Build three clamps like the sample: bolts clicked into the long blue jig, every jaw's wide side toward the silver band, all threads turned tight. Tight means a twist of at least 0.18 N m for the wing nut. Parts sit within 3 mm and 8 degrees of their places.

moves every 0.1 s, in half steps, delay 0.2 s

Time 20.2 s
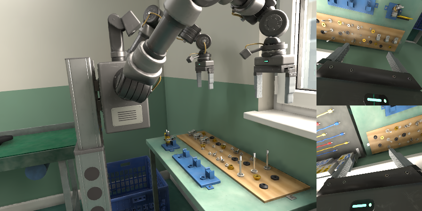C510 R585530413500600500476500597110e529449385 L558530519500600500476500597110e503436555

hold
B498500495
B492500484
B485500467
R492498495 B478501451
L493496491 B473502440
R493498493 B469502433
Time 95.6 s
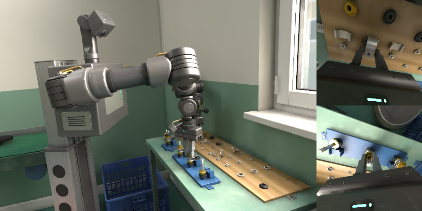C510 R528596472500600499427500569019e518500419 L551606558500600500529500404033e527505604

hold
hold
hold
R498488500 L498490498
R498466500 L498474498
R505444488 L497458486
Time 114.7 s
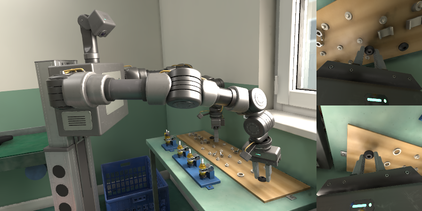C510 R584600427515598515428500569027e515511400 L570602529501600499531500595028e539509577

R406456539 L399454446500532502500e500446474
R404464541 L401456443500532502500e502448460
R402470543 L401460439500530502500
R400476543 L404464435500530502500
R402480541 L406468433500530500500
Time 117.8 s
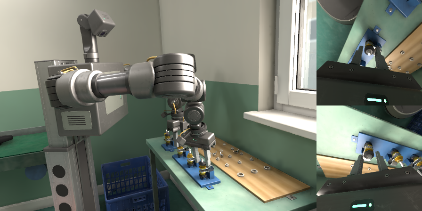C510 R537594447514598515427500568036e508505383 L521594499501600499580500560036e541499550

R503468506502506498500 L504462504500496500500
R520458524502512496500 L516450524498490500500
R542466550505518494500 L537460554496480498500
R559484574507522493500 L559480582494472495500
R570498585507526491500 L571498597494468495500
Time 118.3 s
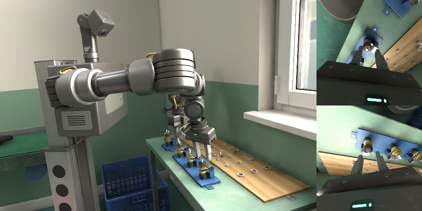C510 R540588451517597516432500573036e509502386 L524587503501600498576500565036e540494558

R573508583507526491492e530514583 L573512597494468495500
R571512581507526491500e528514589 L572516593497468494500
R571516579507526491500 L570520589497468494500
R571520579507528489500 L572522589497468494500e470514590
R571524579505526488500 L574526589497468494500
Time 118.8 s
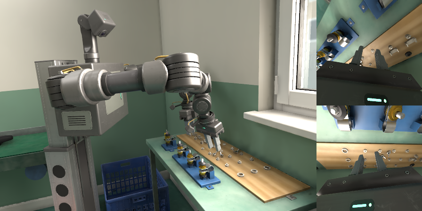C510 R558589471528595516449500586028e516505406 L541589526507600495556500583036e535497586

R573526577503526488500 L578528590497468492500
R573528575503526488500 L576530585497468492500
R574532573503528488500 L579532582497470492500
R568534567503526488500 L577534576499470492500
R561534554503526486500e486536605 L572536563499468492500
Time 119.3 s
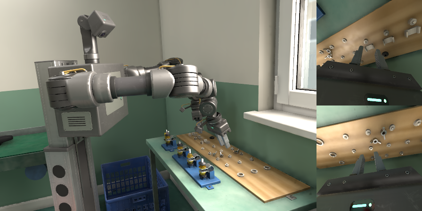C510 R575596490539591512470500595028e519514431 L560596547513599495532501595036e528504602

R551532539503526486500 L562534548499468492500
R538528524501528486500 L551526531499468492500
R523520510501522490500 L533518517501474492500
R512510503501512494500 L516508505
hold
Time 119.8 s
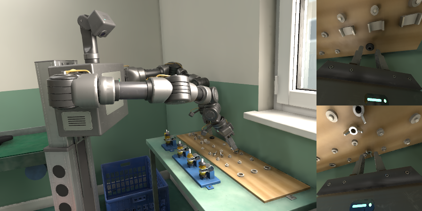C510 R586603499549587504491500600028e515522452 L574603558520598498507501600036e528509604

R500500498
hold
R500502500
R508512499
R514524499
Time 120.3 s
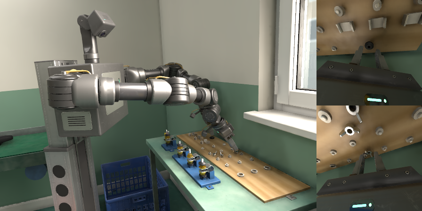C510 R587603499550587504493500600028e514523453 L574604558521598499506500600036e528510604

R518524502500500498500e487538515
R512520501e491544511
R506516497e494534499
R502510496e498518500
R502502498500500500500e498508500
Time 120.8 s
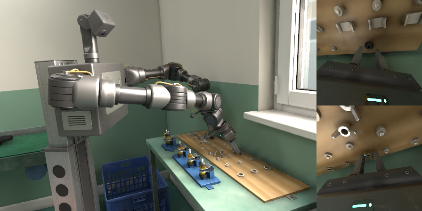C510 R590608499550586504493500600028e512531456 L574604558521598499506500600036e528509604

hold
hold
R498500500500500500472
hold
hold
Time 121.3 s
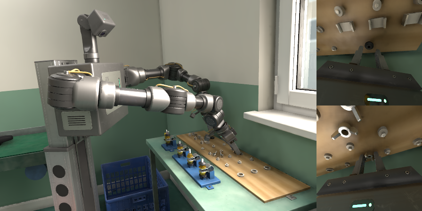C510 R590609499550587504493500600028e512532456 L574604558521598499506500600036e528509604

hold
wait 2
R500496500
R500482500
R496464502500498500500
R476444502500488500500
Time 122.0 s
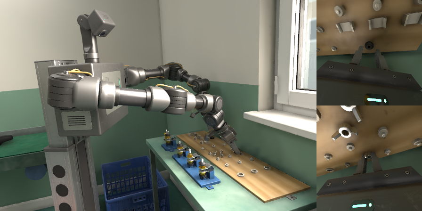C510 R590608499550586504493500600017e512531455 L574604558521598499506500600036e528509604

R450434501500478500500
R420436499500472500500
R396444498500470500500
R382454499500468502500
R377460501500468502500e507486428
